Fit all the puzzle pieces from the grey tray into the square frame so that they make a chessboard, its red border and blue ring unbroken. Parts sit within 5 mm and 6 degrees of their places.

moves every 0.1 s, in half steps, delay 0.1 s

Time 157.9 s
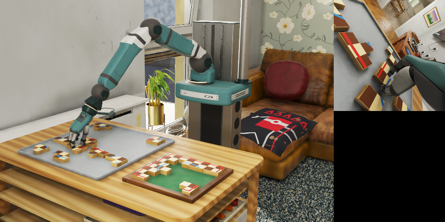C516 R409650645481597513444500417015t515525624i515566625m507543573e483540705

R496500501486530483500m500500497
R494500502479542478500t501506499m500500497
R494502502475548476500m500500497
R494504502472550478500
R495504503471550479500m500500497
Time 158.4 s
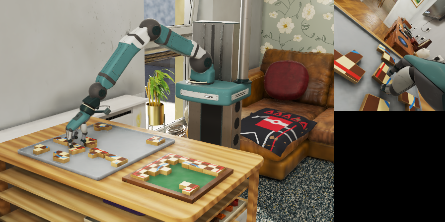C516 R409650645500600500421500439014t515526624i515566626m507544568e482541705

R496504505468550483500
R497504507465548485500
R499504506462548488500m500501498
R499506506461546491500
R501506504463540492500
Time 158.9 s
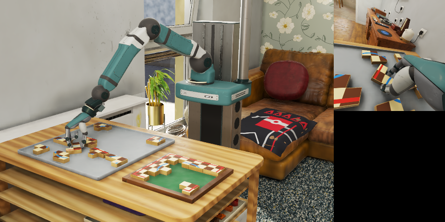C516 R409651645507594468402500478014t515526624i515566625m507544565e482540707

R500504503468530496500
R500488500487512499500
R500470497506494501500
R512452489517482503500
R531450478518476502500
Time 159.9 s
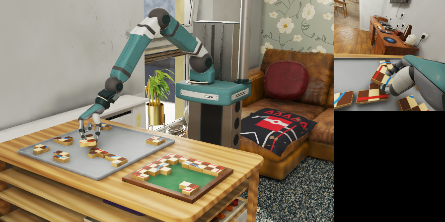C516 R428638632511592463404499471014t516526624i515566625m507545564e492529705

R610494427500478500500
R609496425500478500500
R610498427500478500500
R610500427500478500500
R610500427500478500500
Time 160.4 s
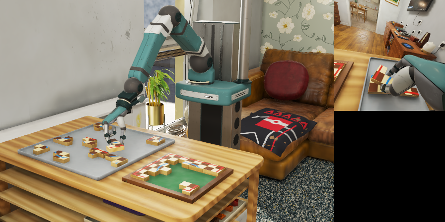C516 R455636614518592466412499453014t516526624i515566625m507545564e503526699

R610502427500478500500
R612502426502478499500
R612504426500478500500
R610506427500478500500
R611508429499478498500
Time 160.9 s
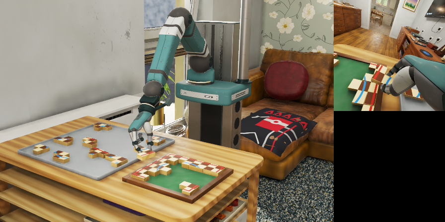C516 R483637596524592471423500436014t516526624i515566625m507545564e514528690

R611508429499480498500
R610510430499480498500
R608512428500480500500
R605516430500480500500
R599522435498482501500
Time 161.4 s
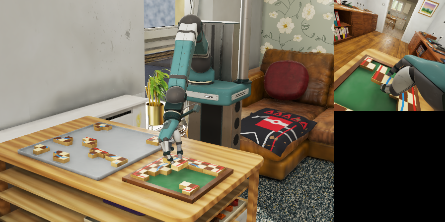C516 R510639578530592476436500423014t516526624i515566625m507545564e525535682

R577526453497488500500
R550526470499492498500
R522516487
R508508497
hold
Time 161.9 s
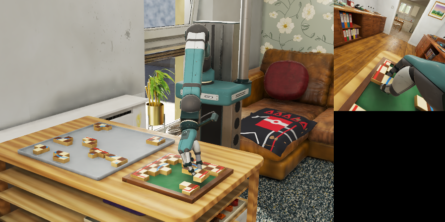C516 R524644569532592478443500418014t516526624i515566626m507545564e531544675

R500502500
hold
R499504498497504495500
R496508498494508492500
R496512498495508493500
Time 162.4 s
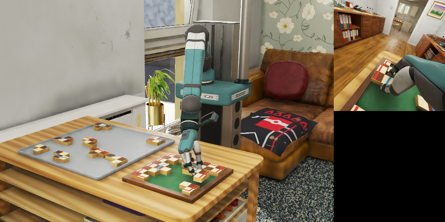C516 R525644568533591476441500419014t516526624i515566625m507545564e531544675

R497514500
R500516500
R500516500
R500518500
R499520498
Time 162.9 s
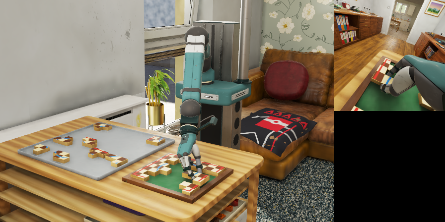C516 R524647568534590474439500421014t516526624i515566625m507545564e531546674

R500516497
R501508494
hold
R499502498
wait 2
Rt501505499i500496499
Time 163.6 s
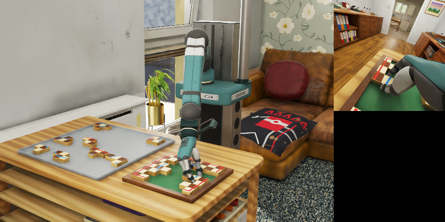C516 R524650567534590474439500421014t516526624i515566625m507545564e531549673

Rt500502500i500498500
Rt500499500i500501500
Rt500497500i500503500
Rt500495500i500505500
Rt500484500i500517500m500499505
Rt500484500i500518500m500500506
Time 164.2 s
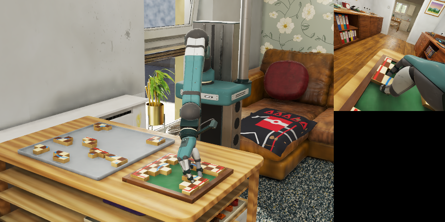C516 R524650567534590474439500421019t515523624i515570626m507545564e531549673

Rm499500506
Rm499500505
Rm500499504
hold
Ri501504499
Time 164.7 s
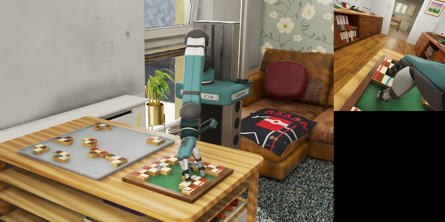C516 R524650567534590474439500421042t515507624i515585626m506543573e531549673

R500498500i500504499m500500501
R500480500i500505499
R497460502
R469452519502500503500i500504500
R438456541505502507500i500500501
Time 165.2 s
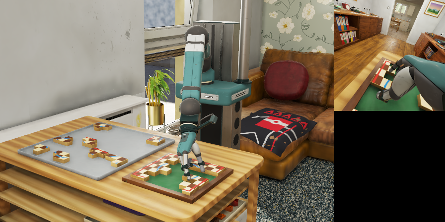C516 R524644568534590474439500421044t516507624i515589625m506543574e531546674

R410468559507504510500i500498501
R397480568510504510500
R388488574511504512500
R386490574511504512500
R384494575511504512500
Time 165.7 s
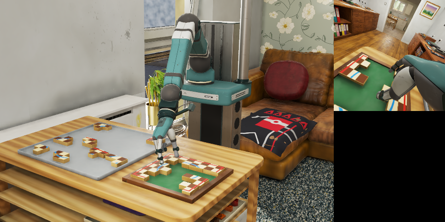C516 R499637584524595479436499423044t515507624i515588626m506543574e522534683

R384498575511504512500
R384502575511504512500
R384502575511504512500
R384506575511504512500
R384508575511504512500
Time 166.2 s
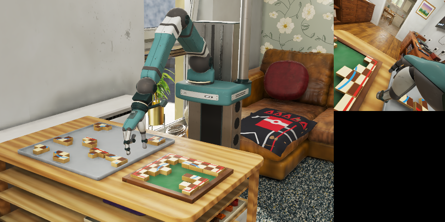C516 R470637603513598487433499425044t515507624i515587626m506543574e511529691

R384510575511504512500
R384512575511504512500
R386518574511502512500
R395526570510502510500
R421532554507502507500
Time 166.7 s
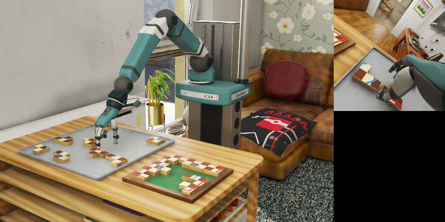C516 R441640622503600496432500427044t515507624i515587626m506543574e499530698

R447532535505502504500
R474522519502500503500
hold
hold
R498502501
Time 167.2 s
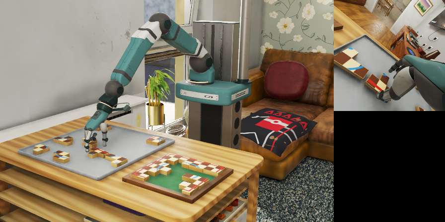C516 R431645628500600499431500428044t515507624i515587626m506543574e493534699

hold
hold
R500510500
R500520500
R500530500
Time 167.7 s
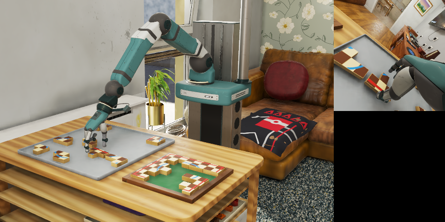C516 R431646629500600499431499428044t515507624i515587626m506543574e493534699

R500532500
R500522500
R500510500
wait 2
Rt500504500i500497500
hold
Rt500504500i500497500
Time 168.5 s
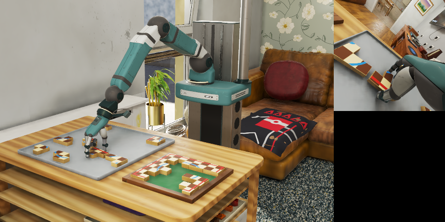C516 R431650628500600499431499428043t516507624i515587626m506543574e491537698

Rt500504500i500497500
Ri500496500
Rt500499500
Rt500502500i500498500m500500499
Rt500506500i500495500m500500497
R500490500
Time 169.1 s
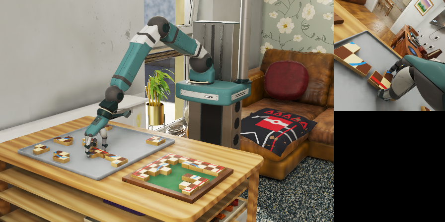C516 R431650628500600499431499428038t515510624i515583626m506543574e491537698

R500470500t500507499i500494499m500500497
R500444500m500500497
R500422500502500499500m500500497
R507422500513484501500i501494500m500500497
R521446502533458506500
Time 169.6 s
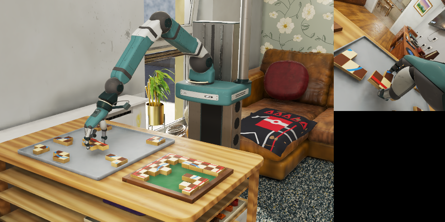C516 R431640628500600500431500428036t515512624i515582625m506543569e494531701

R533472501546436506500m500500497
R536486502550428504500
R536494506547426504500
R539498507544424500500t500506500m500501499
R539500507542422497500
